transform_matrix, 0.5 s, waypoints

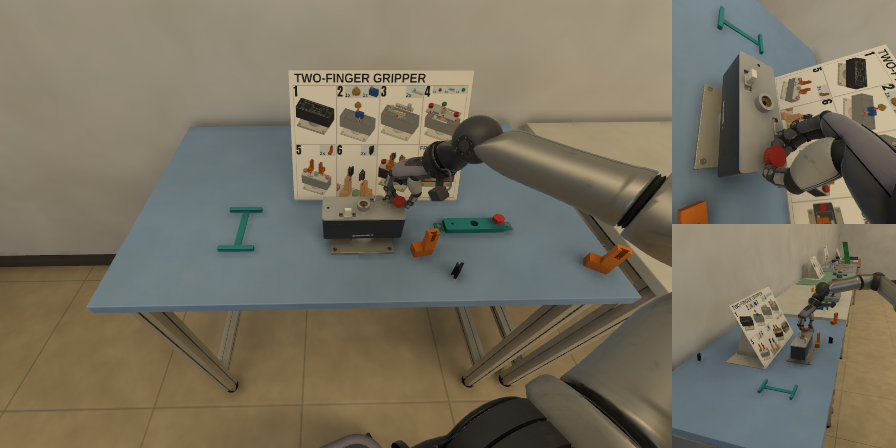R 490 -304 112, -2 -1 -100, 89 46 -2, 18, tips 11 24 104, 20 55 105, 5 54 105, -9 34 49. Base. Head -20 49. Camera 124 -30 539, 62 -22 -75, -34 -94 0
matrix: -0.465 0.885 -0.015 0.490 0.886 0.464 -0.012 -0.304 -0.004 -0.019 -1.000 0.112; gripper: 0.018; thumb: 0.011 0.024 0.104; index: 0.020 0.055 0.105; middle: 0.005 0.054 0.105; ring: -0.009 0.034 0.049
base: 0.000 0.000 0.000
head: -0.350 0.850

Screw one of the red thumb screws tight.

matrix: 0.600 0.800 -0.001 0.491 0.800 -0.600 -0.002 -0.302 -0.003 0.001 -1.000 0.113; gripper: 0.003; thumb: 0.013 0.034 0.102; index: 0.019 0.047 0.103; middle: 0.005 0.050 0.103; ring: -0.009 0.035 0.048
